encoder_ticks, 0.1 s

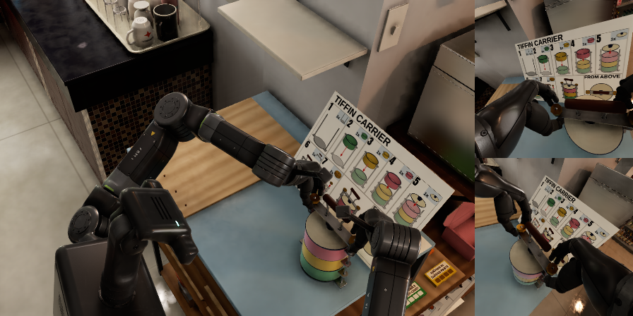R joints 120 31 -75 76 -76 75 -163, 609 -65 197, -17 23 -96, 79 61 0, 32, tips 15 23 125, 24 70 125, 6 70 125, -10 40 66, -21 39 59. L joints 135 26 -91 97 77 -96 110, 589 78 196, 18 -23 -96, -79 -61 -1, 32, tips 15 -23 124, 24 -70 125, 6 -70 125, -10 -40 66, -21 -39 60. Torso joints 116. Base. Camera 111 -484 1088, 30 62 -73, 90 -43 1
3416,2402,1200,2913,1183,2901,194,32,15,23,125,24,70,125,6,70,125,-10,40,66,-21,39,59,3590,2345,1015,3148,2924,956,3305,32,15,-23,124,24,-70,125,6,-70,125,-10,-40,66,-21,-39,60,116,0,0,2048

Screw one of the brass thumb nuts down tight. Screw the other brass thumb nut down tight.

3416,2402,1199,2913,1183,2901,195,31,15,26,125,24,68,125,6,68,125,-10,40,66,-21,39,59,3589,2345,1015,3147,2925,956,3303,31,15,-25,124,24,-68,125,6,-68,125,-10,-40,67,-21,-39,59,116,0,0,2048
